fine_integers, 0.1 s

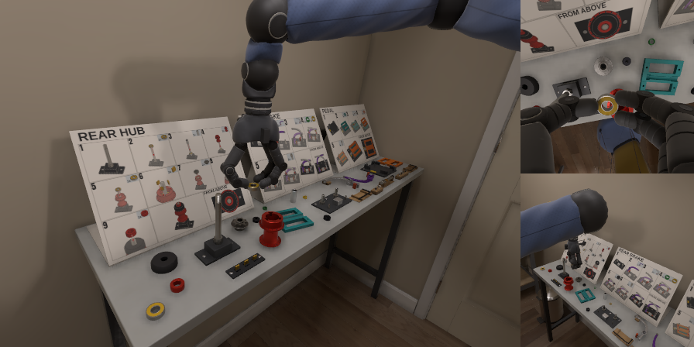R 782 -384 146, 0 0 -100, -63 -77 0, 21, tips 0 -23 159, 15 19 159, -15 21 160. Base. Camera 548 162 421, 34 -86 -38, -92 -39 7
78173,-38426,14634,-29575,10543,-61,2081,0,-2340,15876,1517,1882,15948,-1517,2100,16020,0,0,0

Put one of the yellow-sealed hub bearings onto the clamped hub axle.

79499,-33559,17045,-29559,10533,1,634,0,-1831,15582,1517,1487,15798,-1517,1598,15771,1,2,-1
